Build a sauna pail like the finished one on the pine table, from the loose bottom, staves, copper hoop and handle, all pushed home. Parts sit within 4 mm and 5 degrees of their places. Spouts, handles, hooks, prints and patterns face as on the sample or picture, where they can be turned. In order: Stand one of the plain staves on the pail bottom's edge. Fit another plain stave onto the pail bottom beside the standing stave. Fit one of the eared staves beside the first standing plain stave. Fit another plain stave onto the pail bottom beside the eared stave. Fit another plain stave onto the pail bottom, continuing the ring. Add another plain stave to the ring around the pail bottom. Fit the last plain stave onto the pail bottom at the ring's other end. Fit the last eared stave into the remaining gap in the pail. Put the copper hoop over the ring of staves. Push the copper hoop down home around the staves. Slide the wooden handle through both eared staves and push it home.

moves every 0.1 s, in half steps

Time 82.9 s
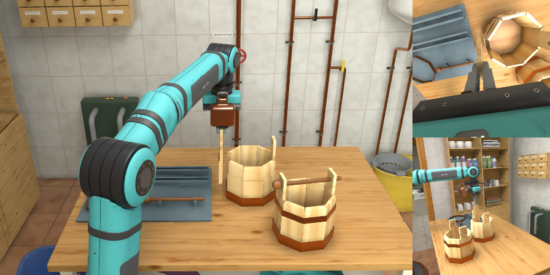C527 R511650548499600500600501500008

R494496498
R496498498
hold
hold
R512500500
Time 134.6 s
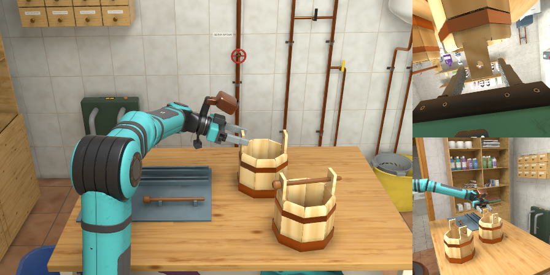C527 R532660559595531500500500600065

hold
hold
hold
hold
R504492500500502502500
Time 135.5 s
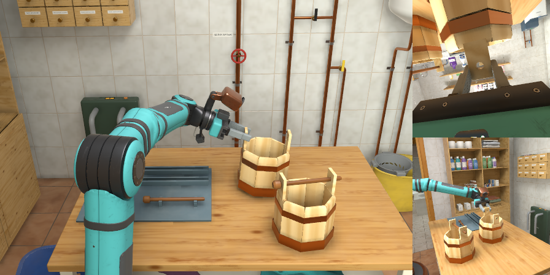C527 R535658560593537495505501600039

R558452496506542534500
R567454486508544535500
R573458476511540537500
R584466464515532542500
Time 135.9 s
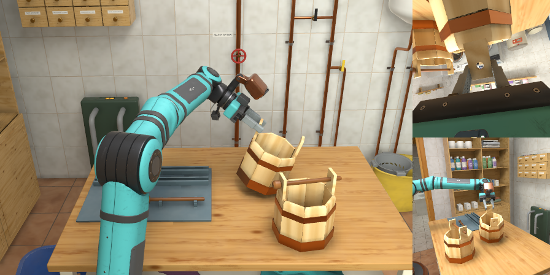C527 R547651559576560475531501595039

R591474458519520544500
R596484455521510545500
R596494456522504547500
R597502457522500547500
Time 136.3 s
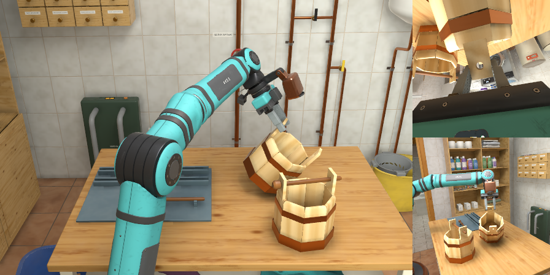C527 R563649551553582477540501592039

R598510455521500548500
R598518456522500547500
R597524457520500546500
R593532458522500545500
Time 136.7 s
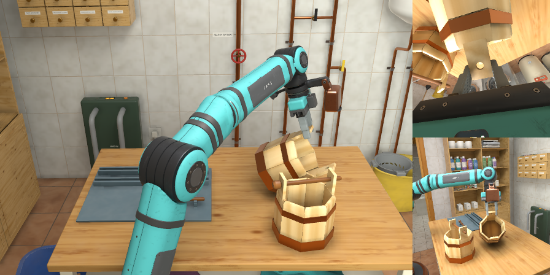C527 R581652544526596488539501592039

R591538459521500543500
R587546459521502545500
R586550461521500545500
R575552466518500542500
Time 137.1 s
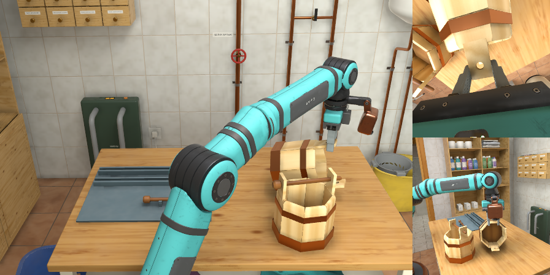C527 R596660537498600500539500592039

R562548471516500539500
R546542476513502531500
R533534482513502525500
R524526485510500519500
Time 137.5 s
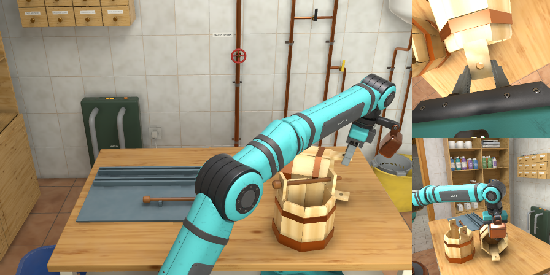C527 R606669533478597509539501592039

R518518490508500514500
R510512493504500509500
R505504496502500506500
hold
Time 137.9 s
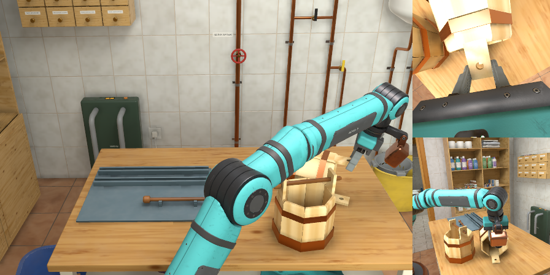C527 R609672532471595512539501592039

hold
R497496499502500499526
R497500499
hold
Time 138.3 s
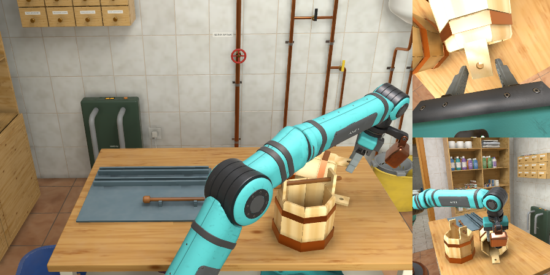C527 R609672532471595512539500592056

hold
hold
R497488499
R497474499
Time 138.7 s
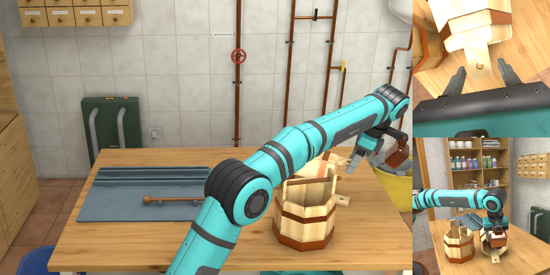C527 R609672532471595513539500592065

R497442499
R497408497
R488390497499500498500
R471390497498498494480
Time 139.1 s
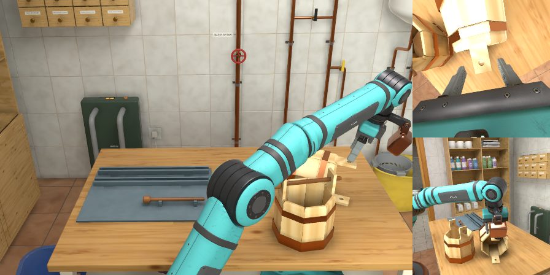C527 R608660532471595513539500592065

R437414496496496491500
R402442494494492485500
R373476492492490482500
R357502493491490478500
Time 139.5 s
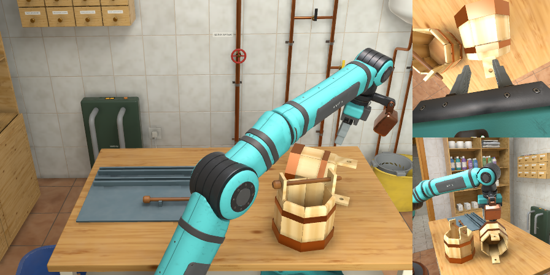C527 R597649532477597509537500593045

R352522495491490476500
R352530493491490476500
R351530493493490475500
R352530493494488475500
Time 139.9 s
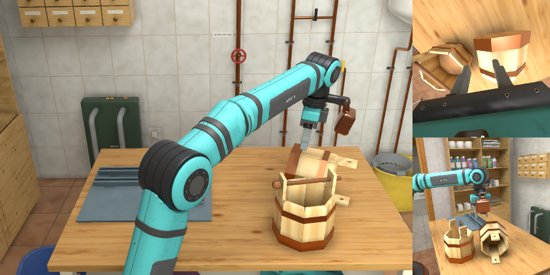C527 R569653531492600502530500595045

R351530493494488475500
R350530495493488475500
R351530496494490477500
R350528496494490477500
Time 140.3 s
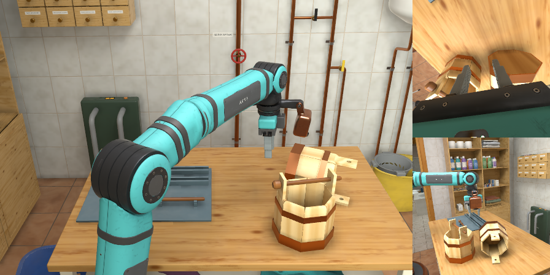C527 R543659530507600498524500597045

R351530495496490476500
R351528495497490476500
R352530495497490476500
R353528496495490476500
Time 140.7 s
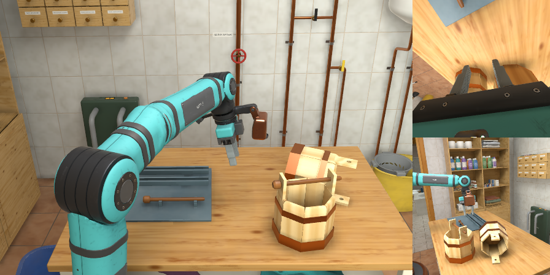C527 R518665530522597496518500598045

R351528497496488476500
R352528498496488476500
R352530498498488476500
R350530497499490476500
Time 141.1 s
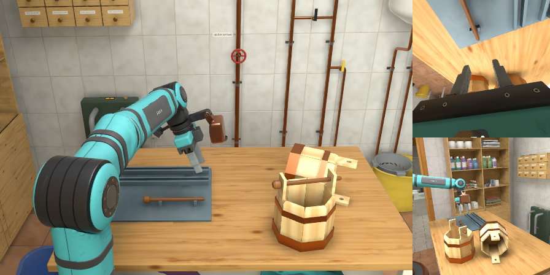C527 R492670530537593496511500599045

R353530496497490476500
R355532498498490476500
R369536498498490478500
R386542497499492482500
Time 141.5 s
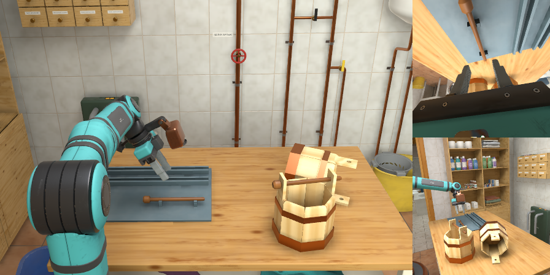C527 R467676529551586498505500600045

R412550498499494488500
R438560498500496492500
R462558499500498496500
R482548498
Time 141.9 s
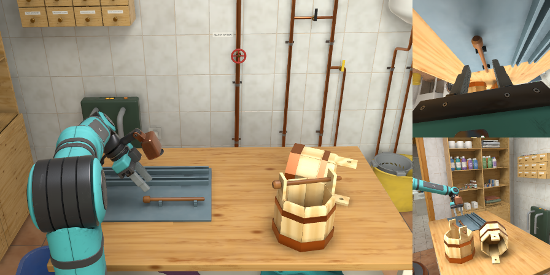C527 R454686529557582499502500600045

R494528498
R500514498500500500500
R502502498
hold
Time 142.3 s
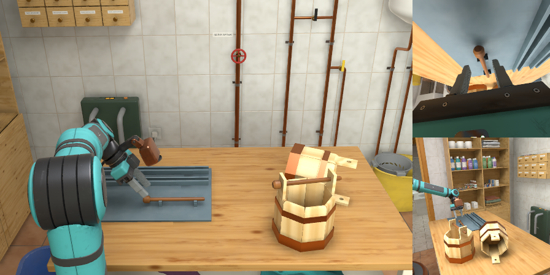C527 R453690529558582499502500600045

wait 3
R502498498
R504498498
hold
hold
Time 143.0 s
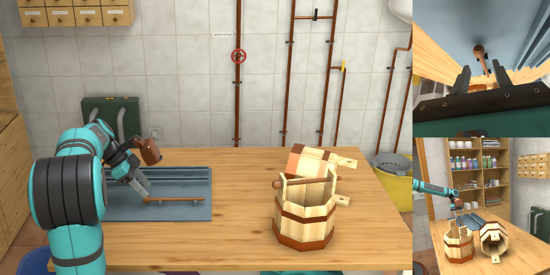C527 R453690529558582499502500600045

hold
R498508500
R498520500
R498538500500498502500
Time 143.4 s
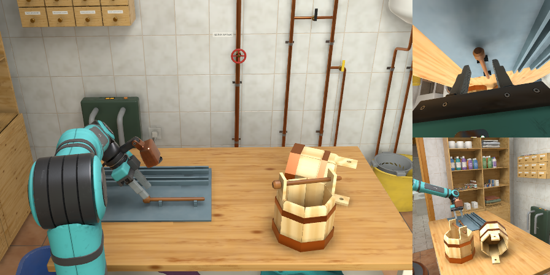C527 R453692530558582499502500600045

R500548500
R500544498
R500532500
R500516498
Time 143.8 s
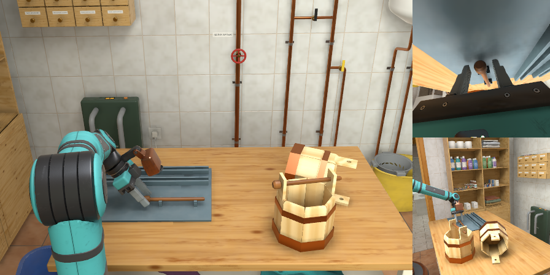C527 R453699530557582499501500600045

R500506498500500500460
R500500498500500500460
R500498498500500500460
hold
R502496498
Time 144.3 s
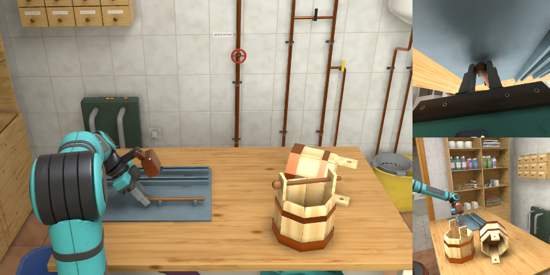C527 R453700530557582499501500600022

R502482498
R504464498
R516436498502504504500
R536414496500510510500
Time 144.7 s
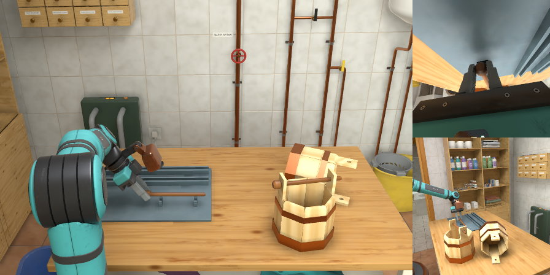C527 R454693530556583499502500600022

R568400497500516520500
R594396495501520528500
R610398494504524532500
R616398494505526534500
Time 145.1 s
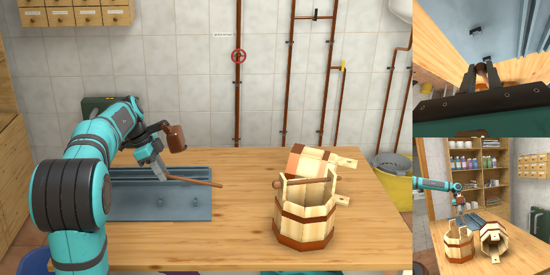C527 R470676529541591494514500599022

R616400496506526534500
R615400497506524534500
R616400497507524533500
R614398497508524531500
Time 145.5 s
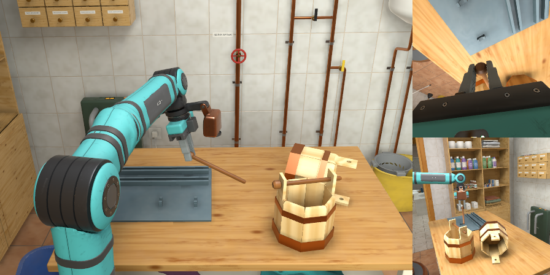C527 R490659529519598493529501596022

R615398497509526531500
R613398499510526532500
R614398499512526532500
R615398500515524531500
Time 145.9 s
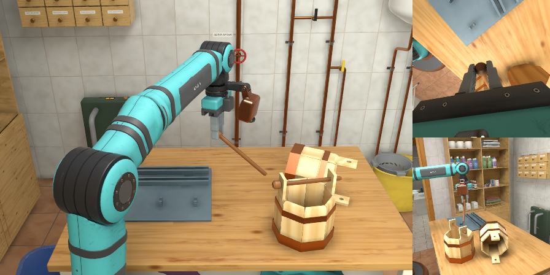C527 R508643529501600497542502591022

R616402500516524530500
R620406503518526531500
R626416502518528533500
R633426504520528534500
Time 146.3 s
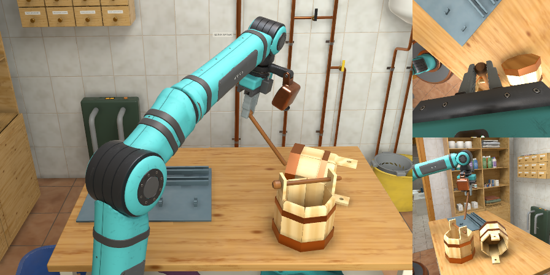C527 R532625530480597510556503583022

R639440504525528534500
R642452507526530533500
R646466506529532534500
R650478507530532532500
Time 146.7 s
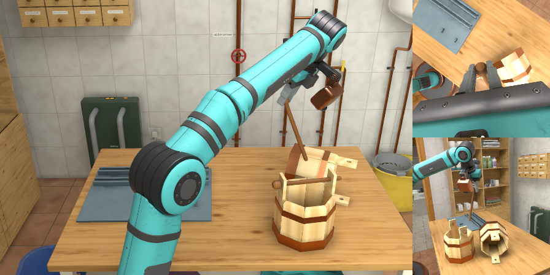C527 R557617531465589530570504572022

R653488508533532532500
R654490508536532529500
R653490509537532528500
R651490508537530525500
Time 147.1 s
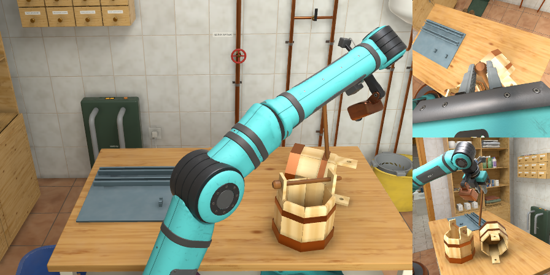C527 R585615532458573554581503558022

R638490506533528522500
R622492506531524519500
R594494505525520513500
R567498504518514508500
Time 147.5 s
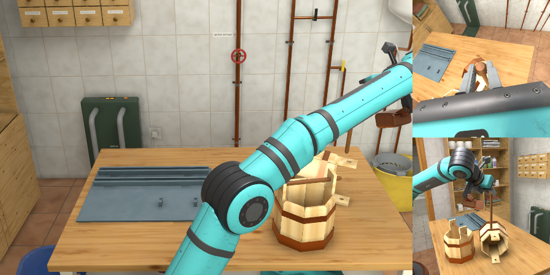C527 R604615533459559570588504548022

R538506502511510504500
R516510499
R504510497502502501500
R499504497
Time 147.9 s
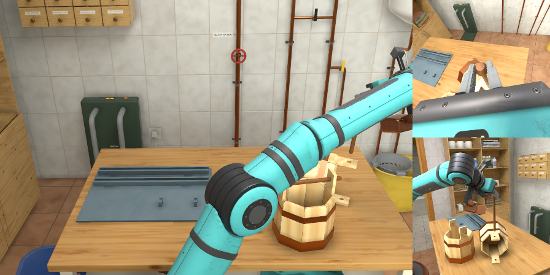C527 R609617533461554574589503545022

hold
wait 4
R495496497
R493496496
hold
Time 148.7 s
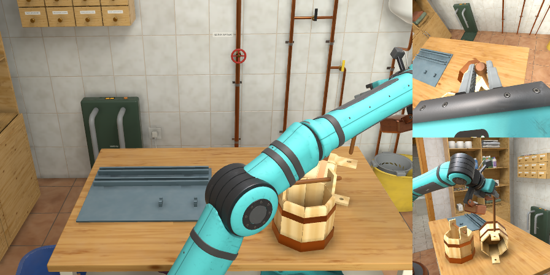C527 R609617533461554574589503545022

hold
hold
R498508499
R496518498503500499500
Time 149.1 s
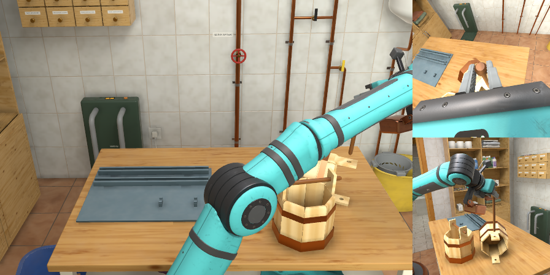C527 R609618533461554574589503545022

R496528498
R496530498
R496530498501500498500
R498530499
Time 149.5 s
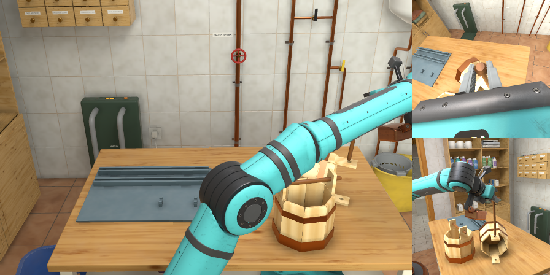C527 R609623534461553575589502545022

R499530497
R500532496
R500536496
R499542497
